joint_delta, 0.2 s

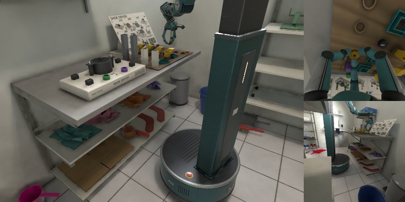R joints 20 31 60 -31 -79 -108, 519 -202 873, 0 12 -99, -1 99 12, 21, tips 0 -18 151, 17 10 151, -17 10 152. Torso joints 784. Base. Camera -515 821 1199, 67 -54 -50, -64 -77 -2

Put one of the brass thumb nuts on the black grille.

R500501489499508504485t500512494i484491491m517491491 T524 B500500500
